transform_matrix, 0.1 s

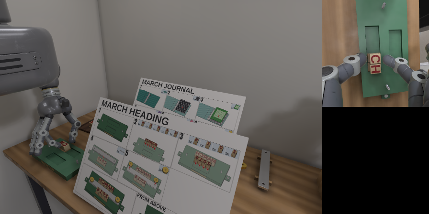R 284 234 857, -16 -38 -91, -99 11 12, 30, tips 0 -28 176, 30 99 175, 0 24 177, -30 99 175. Base. Camera -3 -373 1265, 78 47 -42, 52 -85 2
matrix: -0.054 -0.986 -0.157 0.284 -0.920 0.110 -0.375 0.234 0.387 0.124 -0.914 0.857; gripper: 0.030; thumb: 0.000 -0.028 0.176; index: 0.030 0.099 0.175; middle: 0.000 0.024 0.177; ring: -0.030 0.099 0.175
base: 0.000 0.000 0.000

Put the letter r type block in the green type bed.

matrix: -0.053 -0.986 -0.158 0.283 -0.920 0.110 -0.376 0.233 0.389 0.125 -0.913 0.859; thumb: 0.000 -0.027 0.176; index: 0.030 0.118 0.162; middle: 0.000 0.025 0.178; ring: -0.030 0.119 0.162
